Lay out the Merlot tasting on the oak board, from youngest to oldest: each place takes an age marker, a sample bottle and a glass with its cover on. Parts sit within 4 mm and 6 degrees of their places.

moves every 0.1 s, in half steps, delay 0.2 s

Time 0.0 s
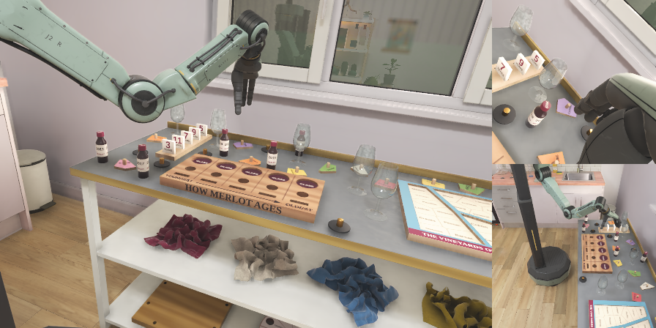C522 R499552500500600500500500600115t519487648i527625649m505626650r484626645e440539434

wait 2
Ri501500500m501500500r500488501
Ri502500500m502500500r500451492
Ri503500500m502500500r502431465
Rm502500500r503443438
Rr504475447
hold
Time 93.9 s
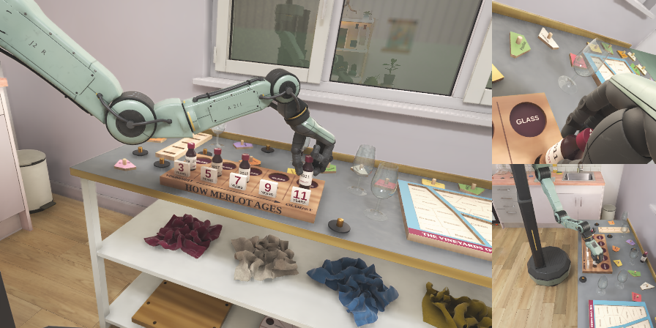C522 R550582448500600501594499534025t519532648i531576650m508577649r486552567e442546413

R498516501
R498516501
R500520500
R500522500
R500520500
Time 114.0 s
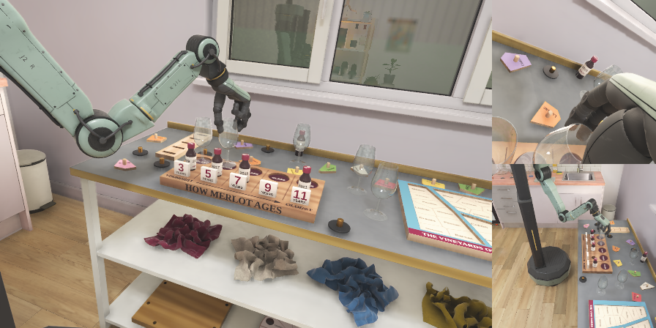C522 R493568491500600500577500564047t519522649i531588650m508588650r486552567e416561427

R497510503499500496500
R497504503
hold
hold
Rt501514498i499493499m500493498
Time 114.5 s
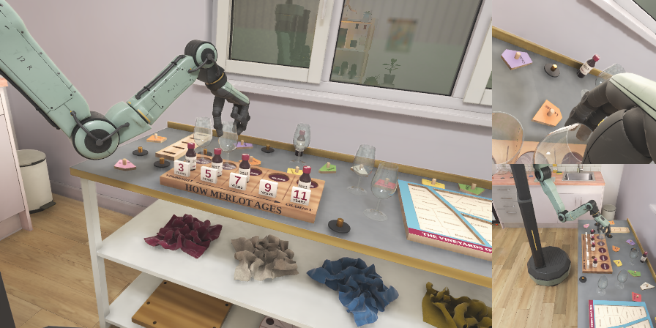C522 R492571491502600500577499564047t519522648i531588650m508588650r486552567e414562426

Rt500505500i500498500m500498500
Rt500499500i500501500m500501500
R500500500
Ri500501500m500501500
Rt500499500i500501500m500501500
Rt500497500i500503500m500503500
Rt500494500i500506500m500508500r500499504
Rt500496500m500506500r500499506
Rt500499500r500499506
R500496500r500499506
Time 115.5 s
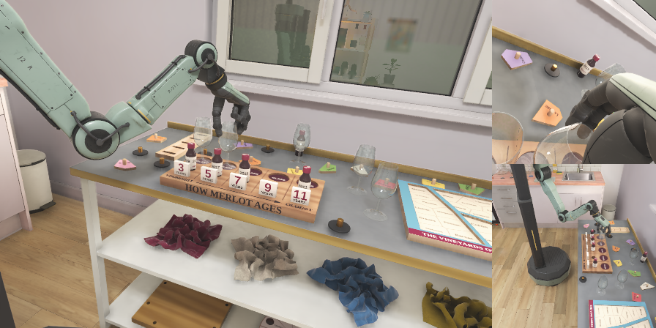C522 R492571491502600500576499564057t519517649i531593650m508593650r487551568e414562427

R500484500r500499506
R500468500r500498505
R500452500
R497444499
R498452501
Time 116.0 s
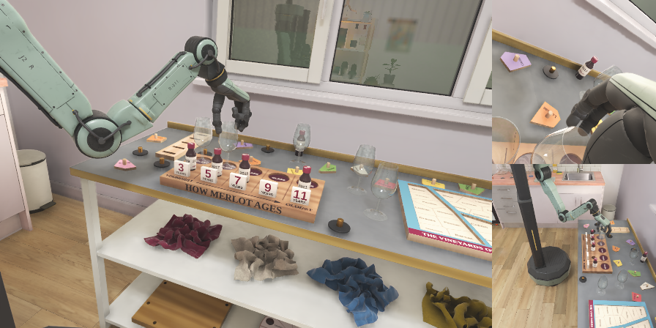C522 R492567491502600500577499564061t519516649i531596650m508597650r487549579e415561428

R500468500
R500484500
R500494500
hold
hold
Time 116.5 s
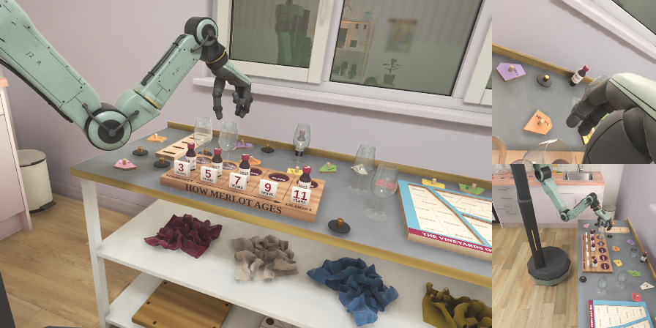C522 R492557491502600500577499564061t519516649i531596650m508597650r487548579e420557431

hold
B500500498
B500500493
B500500488
B500500483
B500500479
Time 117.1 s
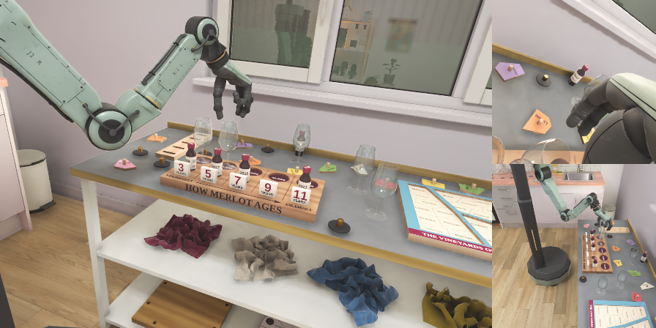C522 R493557490502600500577499564061t519516649i531596650m508597650r487548579e420557430

R501500497 B500500475
B500500471
B500500466
B500500462
B500500458
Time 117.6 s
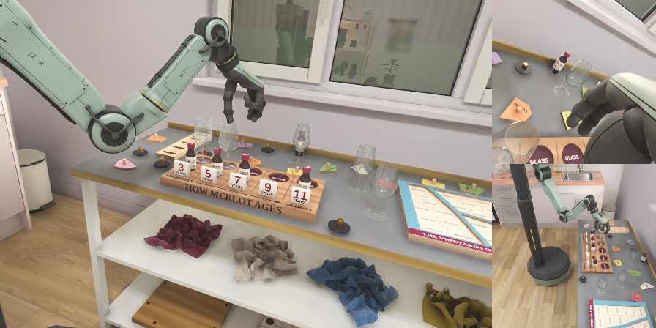C522 R503557479502600499582499557061t519516649i531596650m508597650r487548579e425557426

B500500455
B500500452
B500500448
B500500444
R501500497 B500500442
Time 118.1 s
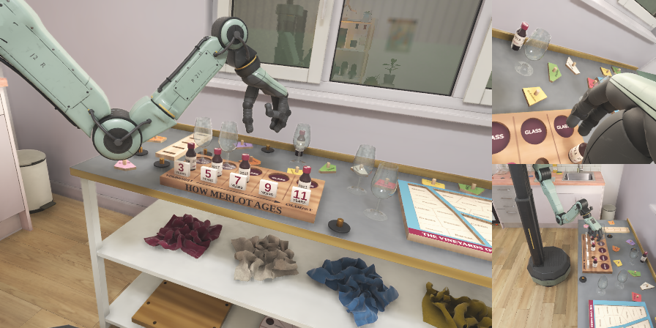C522 R518557456501600499591499542061t519516649i531596650m508597650r487548579e432557416

B500500440
B500500438
B500500435
B500500434
B500500433
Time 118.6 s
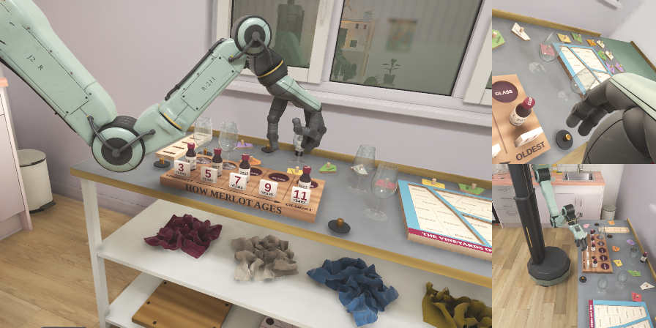C522 R533557420501600499598499521061t519516649i531596650m508597650r487548579e440557401

B500500432
B500500431
B500500431
B500500431
B500500431
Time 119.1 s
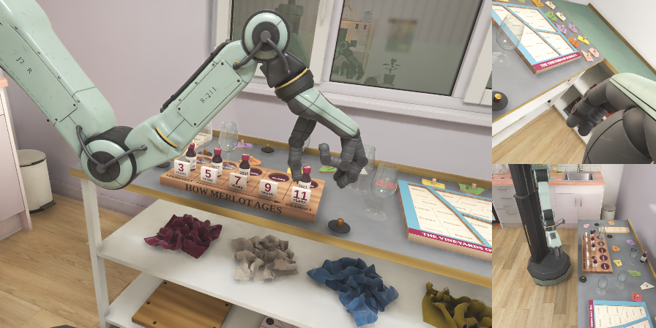C522 R539557376501600499600499494061t519516649i531596650m508597650r487548579e444557382

B500500431
B500500432
B500500433
B500500435
B500500437
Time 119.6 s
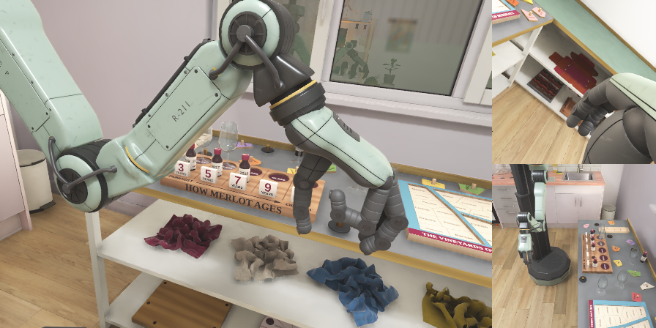C522 R533557331500600499595499468061t519516649i531596650m508597650r487548579e443557362

B500500440
B500500441
B500500444
B500500447
R501500502 B500500450
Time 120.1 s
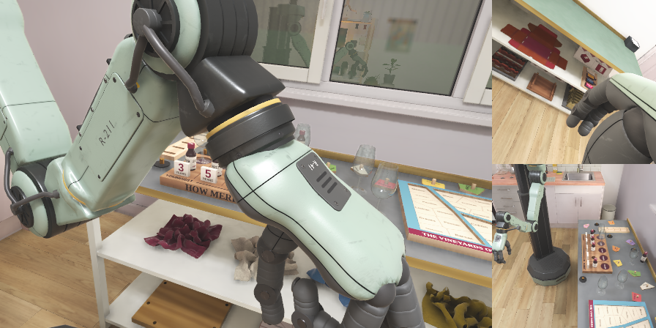C522 R517557293500600499584499446061t519516649i531596650m508597650r487548579e438557345

B500500454
B500500458
B500500461
B500500464
B500500469
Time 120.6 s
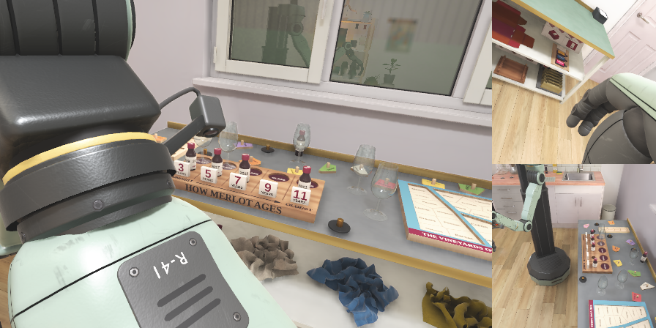C522 R499557267500600499573499431061t519516649i531596650m508597650r487548579e431557333

B500500474
R501500502 B500500478
B500500482
R503498501 B500500487
R503498501 B500500492
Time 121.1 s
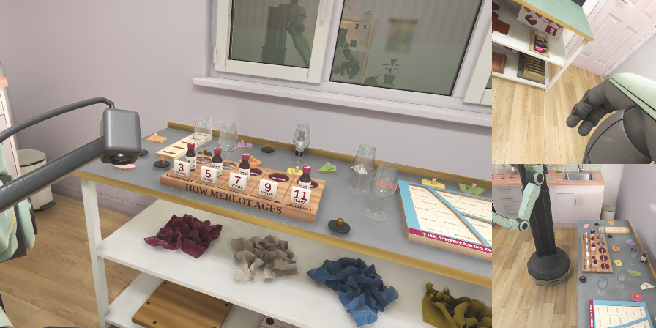C522 R486557253500600499564499423061t519516649i531596650m508597650r487548579e426557326

R501500502
B504500499
B514500500
B525500500
B535500501
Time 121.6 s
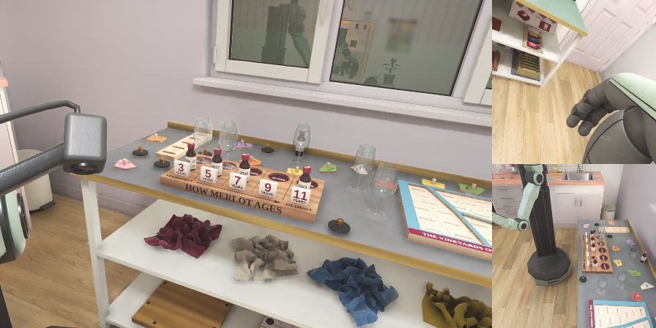C522 R483557250500600499562499421061t519516649i531596650m508597650r487548579e425557325

B543500501
B550500500
B554500500
B556500500
B555500500
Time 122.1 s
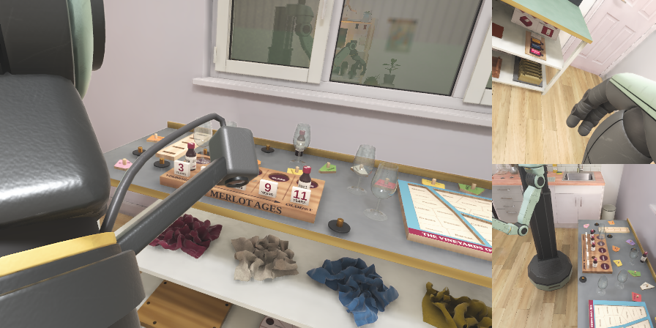C522 R504557249500600498562499422061t519516649i531596650m508597650r487548579e445557324

B552500500
B547500500
B539500500
B530500500
B520500500
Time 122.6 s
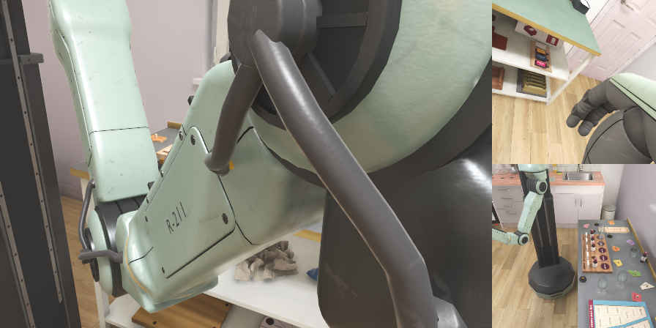C522 R534557248499600498562499422061t519516649i531596650m508597650r487548579e475557323

B509500500
B502500504
B499500512
B500500523
R505500502 B500500532
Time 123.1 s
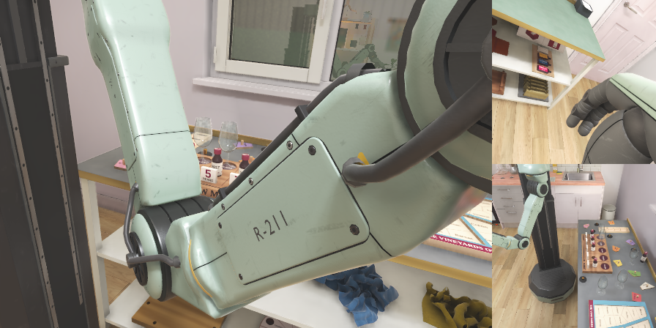C522 R543557248499600499562499422061t519516649i531596650m508597650r487548579e485557323

B500500541
R501500502 B500500548
B500500554
B500500558
R501500502 B500500561
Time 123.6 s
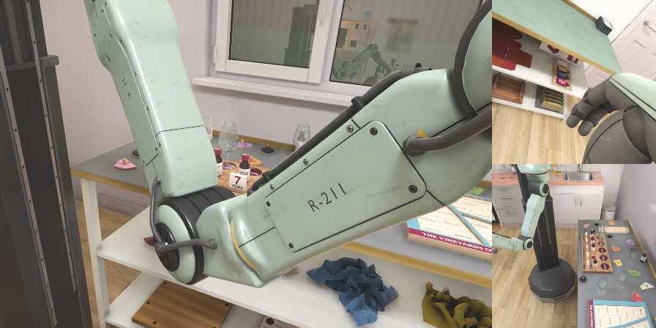C522 R559557265500600499572499431061t519516649i531596650m508597650r487548579e491557330

B500500562
R501500502500498500500 B500500562
B500500560
B500500557
B500500551
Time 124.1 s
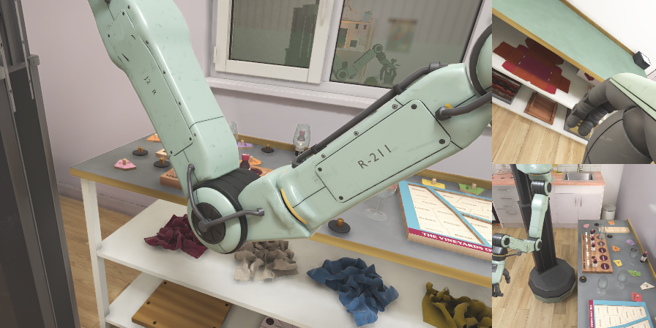C522 R581557298500600498587499450061t519516649i531596650m508597650r487548579e499557346

R499500498 B500500544
B500500537
B500500529
R499498498 B500500519
R499500498500502500500 B500500509
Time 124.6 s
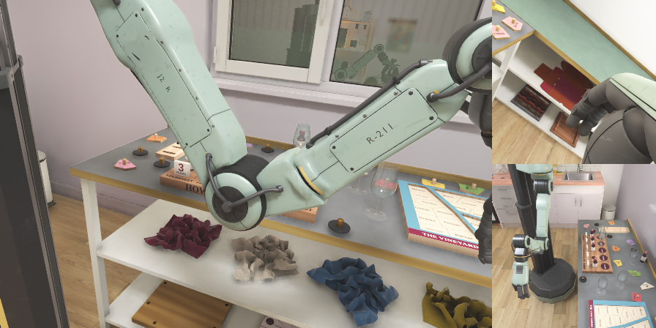C522 R592557327500600498595499467061t519516649i531596650m508597650r487548579e503557359

R499500496
hold
hold
hold
R498500518t500503500i500498500m500497499
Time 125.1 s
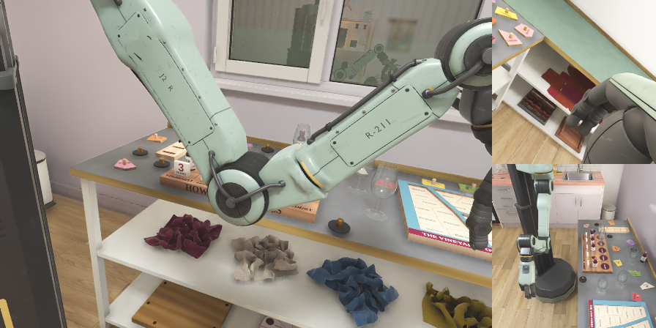C522 R594557333500600498595499470061t519516649i531596650m508597650r487548579e504557362

R494500541500498500500t501505500
R490500566500496500500t500501500i500499500m500499500
R488500588500494500500t500503500i500498500m500498500
R488502599500492500500t500499500i500499500m500499500
R487502603501492502500
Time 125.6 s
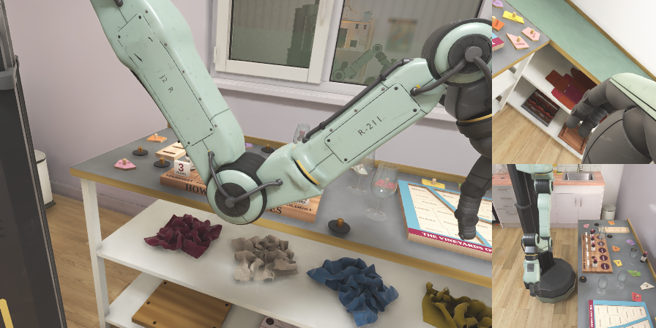C522 R593557341501600498596499472056t519519649i531595650m508594650r487548579e503559366

R487500603501492502500t500499500
R487500603500490500500
R485502604503488501500
R485502604503490501500
R487500603500490500500
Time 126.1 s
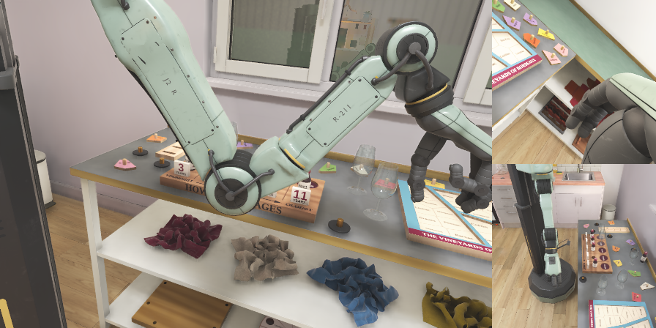C522 R589557369501600498598499479056t519519649i531594650m508593650r487548579e499563378

R487500603500488500500
R485502604503486501500
R485502604503486501500
R487500603501488502500
R487500603500488500500
